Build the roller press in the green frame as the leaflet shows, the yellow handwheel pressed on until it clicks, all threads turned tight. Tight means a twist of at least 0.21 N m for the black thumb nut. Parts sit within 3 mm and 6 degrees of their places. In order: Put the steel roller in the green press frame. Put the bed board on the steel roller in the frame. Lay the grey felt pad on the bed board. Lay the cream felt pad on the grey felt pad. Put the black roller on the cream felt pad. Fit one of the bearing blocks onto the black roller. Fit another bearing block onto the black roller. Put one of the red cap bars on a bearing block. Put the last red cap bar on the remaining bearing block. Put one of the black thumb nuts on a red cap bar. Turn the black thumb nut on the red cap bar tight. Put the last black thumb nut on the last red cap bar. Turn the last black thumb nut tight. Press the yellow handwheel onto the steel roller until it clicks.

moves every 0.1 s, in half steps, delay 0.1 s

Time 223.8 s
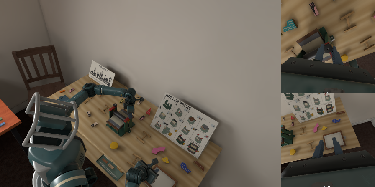C544 R529756376548571551573500432030e481742281 L493785487500600500502500400025e422745510

L500498500501608498500e499492502
L500498500501606498500
L500498500501590498500
L500498500501574498500
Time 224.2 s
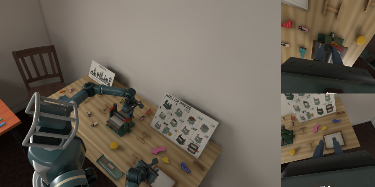C544 R529756376548571551573500432030e481742281 L493785487500600500429500430025e422744510

L500498500501568498500
L500498500501566498500
L500498500501564498500
L500498500501564498500
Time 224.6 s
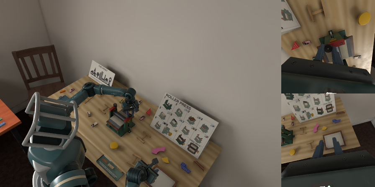C544 R529756376548571551573500432030e481742281 L493785487500600499403500476025e422744510

L500498500501566498500
L500498500501566498500
L500498500501566498500
L500498500501564498500
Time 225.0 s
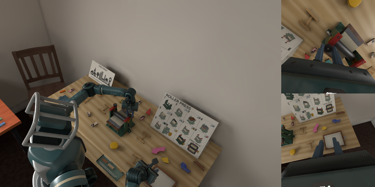C544 R529756376548571551573500432030e481742281 L493785487500600499403500525025e422744510

L500498500501548498500
L500500500500484500500
hold
hold
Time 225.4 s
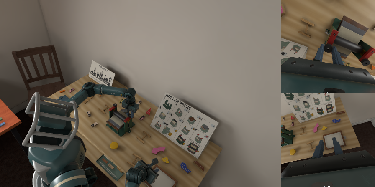C544 R529756376548571551573500432030e481742281 L493785488501600499411501545026e422744510

hold
hold
L500500500500522500500
L500500500500546500500
L501500498500558500500
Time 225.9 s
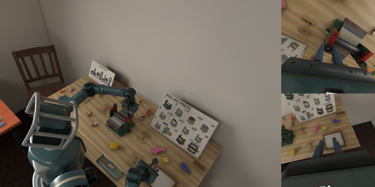C544 R529756376548571551573500432030e481742281 L493785488500600500412501547026e422744510

L499500497500558500500
L500500500500558500500
L500500500500558500500
L500500500501558498500
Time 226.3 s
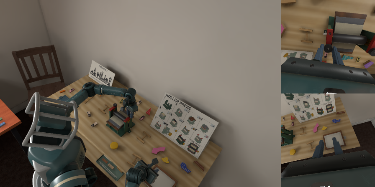C544 R529756376548571551573500432030e481742281 L493785488500600499439500579028e423744510

L500500500499552497500
L500500500498532499500
hold
hold
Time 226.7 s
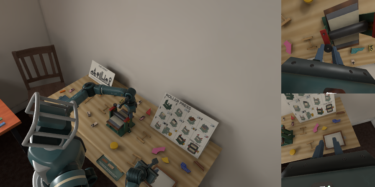C544 R529756376548571551573500432030e481742281 L493785487500600499469501595026e422744510

L500500500500502500513
hold
hold
hold
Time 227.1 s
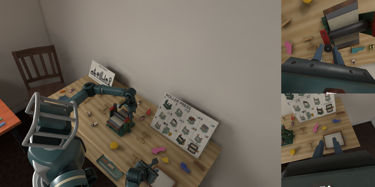C544 R529756376548571551573500432030e481742281 L493785487500600499470501596036e422744510

hold
hold
R499502504498496499500 L500490500
R497506507495490496500 L500478500
R494514515488484491500 L500464500500496500500
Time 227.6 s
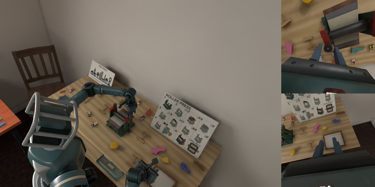C544 R529756377548572551574499432030e481742281 L493784488500600499471501596038e422744510

R491518522483476487500 L497454501498492499500
R489522528479466481500 L493456502492482499500e490472505
R487528534478462479500 L489464500486470497500e481468510
R484530537476460480500 L487474501484460498500
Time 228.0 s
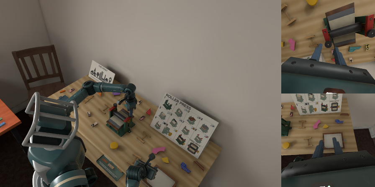C544 R527760381545573551584484448030e484743284 L492776488500600496464504593038e422739510

R485528535476458480500 L486484503482456497500
R483528534476456478500 L486490503480452497500
R481528533476458478500 L484490502480452497500
R480528535478458479500 L485488501480452497500
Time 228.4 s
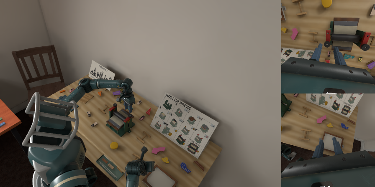C544 R524767389541576551591463482030e490744289 L489771488506598484436516575038e415738514

R480528535478456479500 L486490503480452497500
R476530534479456477500 L486488503480452497500
R476528534481456478500 L486488503480452497500
R474526533481456478500e519498524 L488488504480452497500
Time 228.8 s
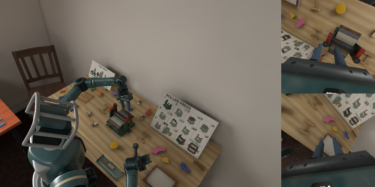C544 R519773397537578550583448519030e495745296 L486769489517595473414528543038e406740518

R474526533481456478500 L487488506480452497500
R473524532483454478500 L487488506480452497500
R471526532484454479500 L487488506480452497500
R471526532484454479500 L487488506480452497500
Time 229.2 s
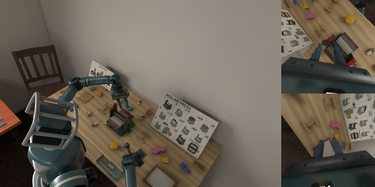C544 R514779404533579551561441553030e499746302 L483766490531590468406534504038e396742520

R469524531483456476500 L486488508482454497500
R467522530485456477500 L486488508482452497500
R467524530487454478500 L486488508480452497500
R465522529487454478500 L486488508480452497500
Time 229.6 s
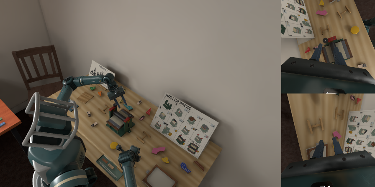C544 R507785411529580552528441576030e503747309 L480763491545584470413534465038e386743522

R463522529487454478503 L486488509480452497500
R463520529490454477500e512496530 L486488509480452497500
R461520530490452477510 L486488509480452497500
R461516528490452475500 L486488509480452497500
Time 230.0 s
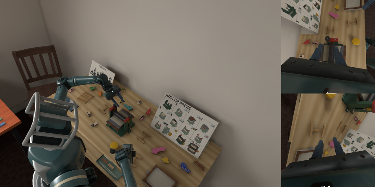C544 R499790418524581554489447584033e506748316 L477761493558578477433529431038e376743521

R460516527492454476513 L485488511480452497500
R458516527492454477500 L485488511480452497500
R458516525492454477518 L485488511480452497500
R458516525494454476500 L485490511479452498500
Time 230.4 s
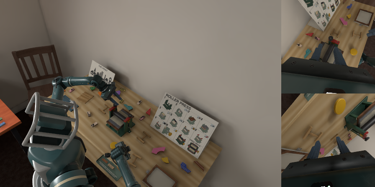C544 R490793424519581556450460576053e508747325 L474758495567574489464518408038e369742521

R454514525495454474512 L485490511480454497500
R454512525497454475500 L486492509484460498500
R455510523497454475500 L489494506487468499500
R455510521497454475500e504484540 L494496504492478499500
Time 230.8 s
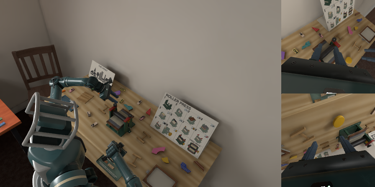C544 R480796430515580558420475554074e509747333 L470756498570571502498505400038e365742520

R453510523498456478500 L495498502494488498500
R455512521500458478500 L497498503
R462520522499464480503 L499498502500498500500
R475532520499476487500
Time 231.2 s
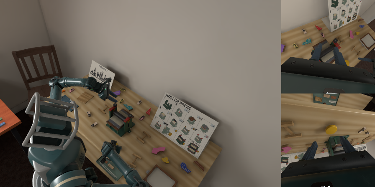C544 R470799435509579561403493524074e510745343 L469755499570571506509500400038e364742520

R487540518500486494500
R495534513501494498500
R499522508501498498500
R500512504
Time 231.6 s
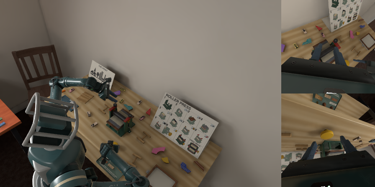C544 R466806439506579561401500511077e509749349 L469755499570571507510500400038e365742520

hold
R500502500
hold
hold
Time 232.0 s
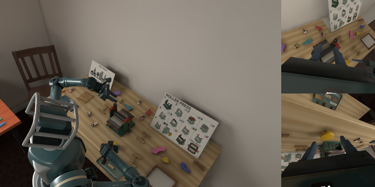C544 R466808440507579562401500511077e509750349 L469755499570571507510500400038e365742520

hold
R504506506
R508514514499498502500
R507524520499496502500
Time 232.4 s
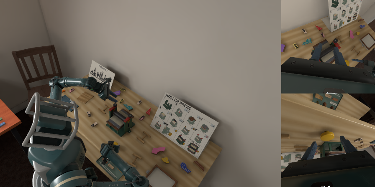C544 R467809441507579561401500511077e509750349 L469755499570571507510500400038e365742520

R508530524500496500500
R507532526500496500500
R504530523
R502522518
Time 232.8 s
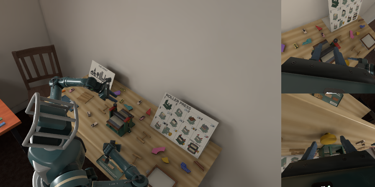C544 R468816446504579561400499508077e508753353 L469755499570571507510500400038e365742520

R501516513
R501510509
hold
hold
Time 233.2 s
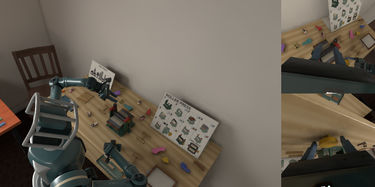C544 R468819449504579561400499508077e507756355 L469755499570571507510500400038e365742520

hold
R501500498500500500460
R500500500500500500460
R500500500500500500460
R500500500500500500460
R500500500500500500460
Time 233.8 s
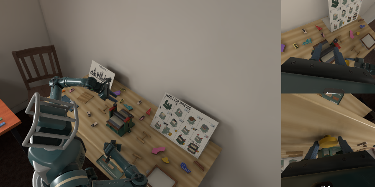C544 R468819449504579561400499508059e507756355 L469755499570571507510500400038e365742520

R500500500500500500490
R500500500500500500490
R500500500500500500490
R500494500
R500484500
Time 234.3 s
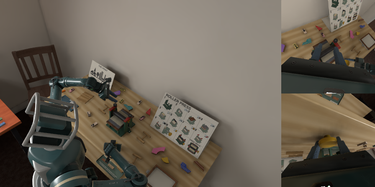C544 R468819449504579561400499508053e507756355 L469755499570571507510500400038e365742520

R502474501499502502500
R506464502498504506500
R511462504498510512500
R518472509498518523500
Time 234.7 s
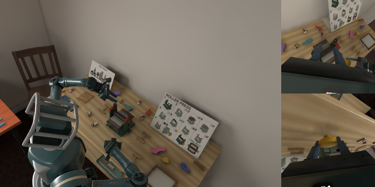C544 R469812449503580560401496510053e508752355 L469755499570571507510500400038e365742520

R525482514496524533500
R528488515496528539500
R530490516495532541500
R532490517495532541500
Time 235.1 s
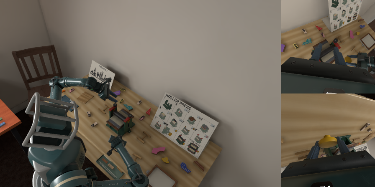C544 R475808452494581558409472529053e509751353 L469755499570571507510500400038e365742520

R530490516496530539500
R530492516495532541500
R532490517495532541500
R532490517495532541500
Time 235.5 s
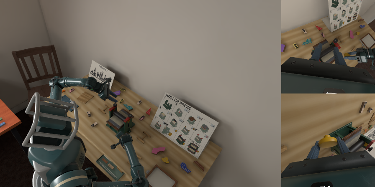C544 R482806455482579558432447551053e508754351 L469755499570571507510500400038e365742520

R532490517495530541500
R532490517495530541500
R532490517493532540500
R531488518493532540500
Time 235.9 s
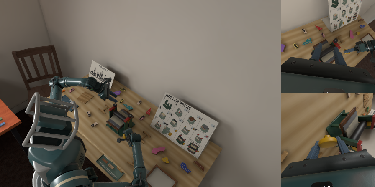C544 R489804459472574560465433566053e508758351 L469755499570571507510500400038e365742520

R531488518496530539500
R531488518496530539500
R531488518495532541500
R533488519495532541500e496504509
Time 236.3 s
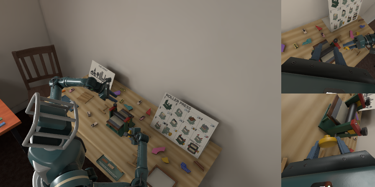C544 R496801463464567565504431573053e507762352 L469755499570571507510500400038e365742520

R534490517496532539500e496506509
R534488517496530539500
R529492520495528536500
R520500521496526533500
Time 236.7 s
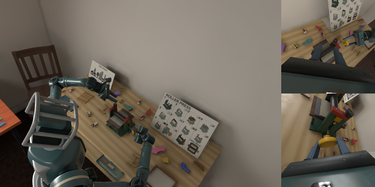C544 R503799467461558572541441570053e506764354 L469755499570571507510500400038e364742520

R507512522497518525500
R491524524499510513500
R483528523500506504500
R483522517
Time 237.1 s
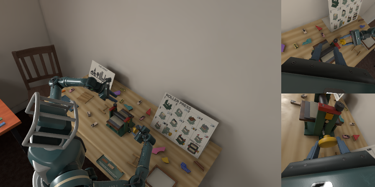C544 R503802472461553575558450565053e504767358 L469755499570571507510500400038e364742520

R491512507
R495508502
hold
hold
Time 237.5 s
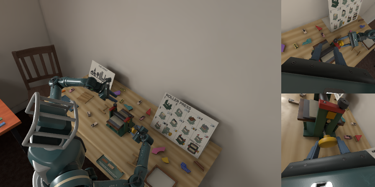C544 R502805474462553576558450564053e503769360 L469755499570571507510500400038e364742520

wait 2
R499506502499498502500
R496514505
R493524506
R495528507502500501500
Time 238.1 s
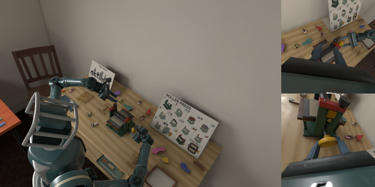C544 R501807474460553575558451565053e502770361 L469755499570571507510500400038e364742520

R493522508
R490510509501498503500
hold
R499502502500500500500
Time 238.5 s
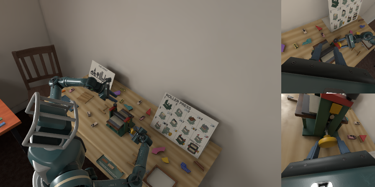C544 R500811476459552575558451565053e500773363 L469755499570571507510500400038e364742520

R500500500
hold
hold
R497500503
